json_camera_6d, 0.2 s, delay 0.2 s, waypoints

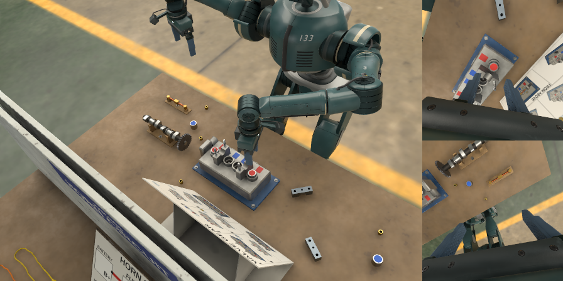R -97 -352 1405, 14 64 76, -51 -61 61, 110. L 128 45 1204, 12 64 76, -36 74 -56, 46. Base. Camera 1141, -14 -64 -76
{"right": {"position": [-0.097, -0.352, 1.405], "rotation": [-0.850, 0.468, -0.241, -0.508, -0.609, 0.609], "gripper": 0.110}, "left": {"position": [0.128, 0.045, 1.204], "rotation": [0.925, 0.209, -0.319, -0.362, 0.744, -0.562], "gripper": 0.046}, "base": [0.000, 0.000, 0.000]}

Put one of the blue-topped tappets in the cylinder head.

{"right": {"position": [-0.097, -0.352, 1.405], "rotation": [-0.850, 0.468, -0.241, -0.508, -0.610, 0.608], "gripper": 0.110}, "left": {"position": [0.204, 0.102, 1.173], "rotation": [0.980, 0.039, -0.193, -0.153, 0.769, -0.620], "gripper": 0.046}, "base": [-0.001, 0.000, 0.000]}
